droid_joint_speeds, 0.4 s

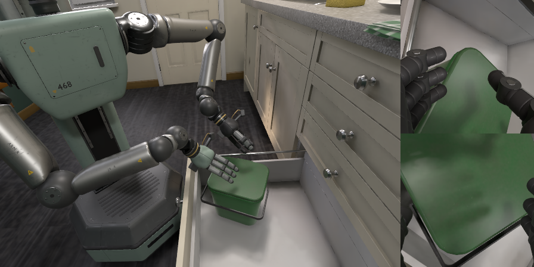R joints 30 -2 -68 89 -37 -60 108, 411 255 242, 30 49 -82, 94 0 35, 121, tips 0 -70 145, 23 68 146, 0 68 147, -23 68 146. L joints 56 83 -126 125 43 -45 -147, 430 414 268, 77 16 -62, 60 -54 59, 44, tips 0 32 145, 23 -30 147, 0 -30 147, -23 -30 147. Torso joints 382. Camera 803 -139 810, -63 52 -57, 69 72 -10

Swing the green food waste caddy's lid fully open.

[0.00, 0.00, 0.00, 0.00, 0.01, 0.01, -0.01, 0.04, 0.000, 0.000, 0.000, 0.000, 0.000, 0.000, 0.000, 0.000, 0.000, 0.000, 0.000, 0.000, -0.01, 0.00, 0.00, 0.01, 0.02, 0.00, -0.02, 0.65, 0.000, 0.000, 0.000, 0.000, 0.000, 0.000, 0.000, 0.000, 0.000, 0.000, 0.000, 0.000, 0.000]
